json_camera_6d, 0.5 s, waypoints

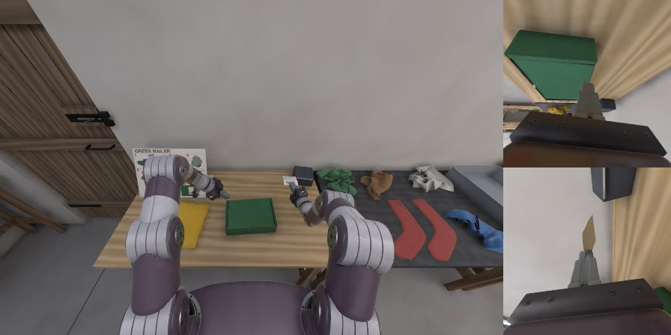R 219 95 915, -23 -58 79, -1 81 59, 0. L -129 150 868, 55 49 67, -6 -78 62, 0. Base. Camera 848, 0 -73 -69
{"right": {"position": [0.219, 0.095, 0.915], "rotation": [0.974, -0.123, 0.192, -0.014, 0.808, 0.589], "gripper": 0.000}, "left": {"position": [-0.129, 0.150, 0.868], "rotation": [-0.834, 0.383, 0.398, -0.062, -0.781, 0.622], "gripper": 0.000}, "base": [0.000, 0.000, 0.000]}

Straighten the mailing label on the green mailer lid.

{"right": {"position": [0.064, 0.177, 0.826], "rotation": [0.940, -0.212, 0.266, 0.003, 0.786, 0.618], "gripper": 0.000}, "left": {"position": [-0.088, 0.152, 0.878], "rotation": [-0.824, 0.384, 0.416, -0.067, -0.795, 0.603], "gripper": 0.000}, "base": [0.000, 0.000, 0.000]}
